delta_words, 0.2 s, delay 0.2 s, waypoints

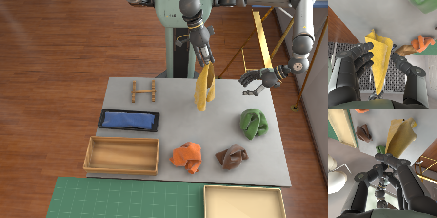R 150 732 700, 33 89 -33, -13 39 91, 0, tips 0 3 142, 23 -6 143, 0 16 150, -23 -3 143. L 348 909 698, -76 65 3, -4 -1 -100, 40, tips 0 30 145, 23 -28 147, 0 -28 146, -23 -28 147. Base. Camera 1870, -3 84 54, 100 4 0

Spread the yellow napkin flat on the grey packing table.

R left 1 up 3 near 6 tipnear 5 ccw 14 tipleft 7 open 1t500511493i500500500m500482493r500499499 L right 1 up 1 tipaway 0 close 1t500500500i500499500m500500500r500500500 B500501500
